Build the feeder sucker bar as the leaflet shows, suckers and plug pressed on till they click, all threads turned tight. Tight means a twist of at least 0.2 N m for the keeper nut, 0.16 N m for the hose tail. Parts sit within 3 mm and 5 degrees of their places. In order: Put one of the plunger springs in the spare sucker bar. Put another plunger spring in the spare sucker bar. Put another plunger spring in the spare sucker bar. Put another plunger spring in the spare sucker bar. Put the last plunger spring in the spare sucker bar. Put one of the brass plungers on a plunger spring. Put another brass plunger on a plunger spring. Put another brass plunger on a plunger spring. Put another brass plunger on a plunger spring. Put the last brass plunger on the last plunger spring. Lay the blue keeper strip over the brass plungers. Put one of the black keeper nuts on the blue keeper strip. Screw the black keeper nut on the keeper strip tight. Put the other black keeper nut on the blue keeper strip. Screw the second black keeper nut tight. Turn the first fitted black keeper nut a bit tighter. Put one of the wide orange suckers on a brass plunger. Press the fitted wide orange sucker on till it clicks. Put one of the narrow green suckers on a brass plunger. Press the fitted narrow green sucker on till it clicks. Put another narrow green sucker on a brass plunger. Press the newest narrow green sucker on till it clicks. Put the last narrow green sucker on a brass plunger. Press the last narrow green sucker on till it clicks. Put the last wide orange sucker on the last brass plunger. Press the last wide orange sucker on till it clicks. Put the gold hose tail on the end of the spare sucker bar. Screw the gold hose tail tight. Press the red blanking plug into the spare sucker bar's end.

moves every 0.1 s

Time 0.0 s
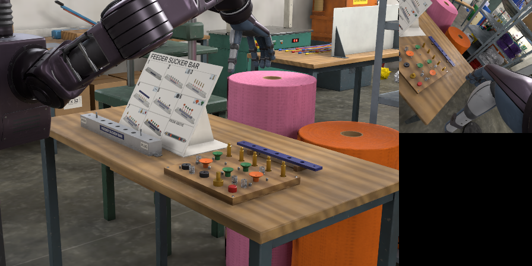C515 R524544553500600500563500577081t513490603i518589604m503590605r489590602l476588586e476517479

R499500501
B502502501
B508509504
B517518509
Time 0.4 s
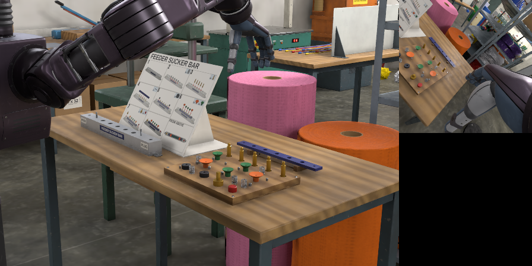C515 R524545555500600501563500578081t513490603i518589604m503590605r489590602l476588586e476517481

B525527514
B532535517
B538542520
B543547522
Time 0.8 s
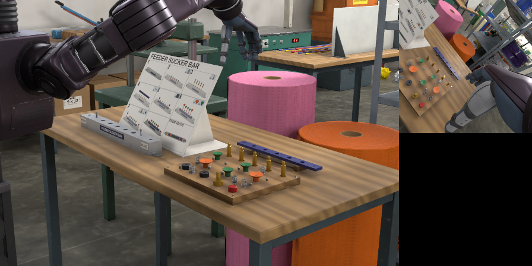C515 R520545583500600500559500581081t513490603i518589604m503590605r489590602l476588586e476517504

B545549524
B546551525
B546551525
B543549524
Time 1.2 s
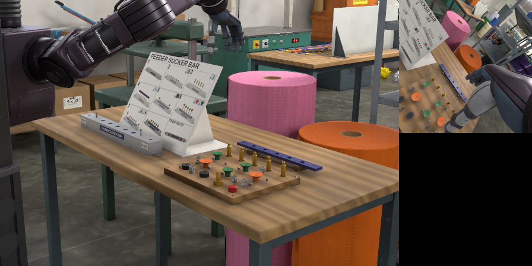C515 R512545621500600500553500585081t513490603i518589604m503590605r489590602l476588586e474517537

B540544522
B535539519
B529531515
B521523511
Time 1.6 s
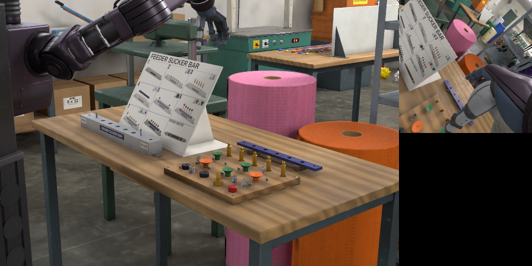C515 R506545646500600500549500587081t513490603i518589604m503590605r489590602l476588586e471517564

B513514507
hold
hold
hold
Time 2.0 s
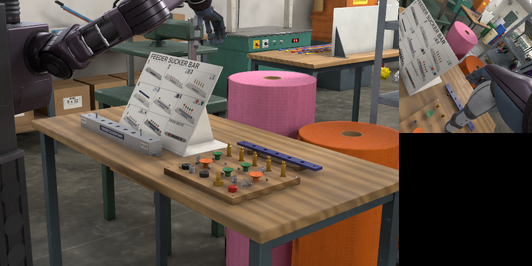C515 R504545651500600500548500588081t513490603i518589604m503590605r489590602l476588586e470517570

hold
hold
hold
hold
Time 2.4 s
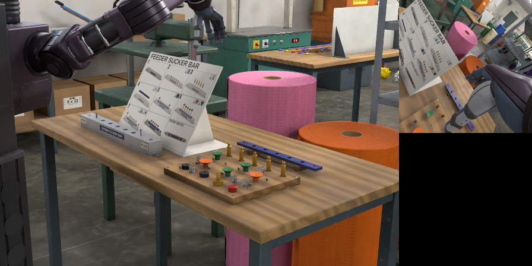C515 R504545651500600500548500588081t513490603i518589604m503590605r489590602l476588586e470517570

hold
hold
Rr500497501
Ri501500500m501500500r500480500l501490505
Ri502500500r501451484l504464503
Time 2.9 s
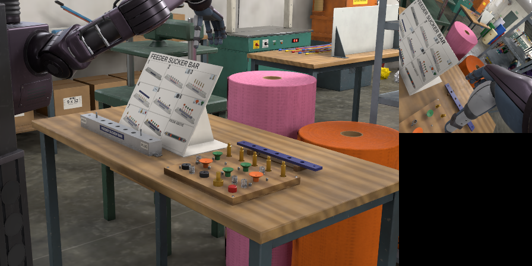C515 R504545651500600500548500588081t513490603i518589604m503590605r489588603l476588586e470517570

Rm502500500r502449462l506447484
Rr502467457l505457462
Rl502481463
Rl500498478
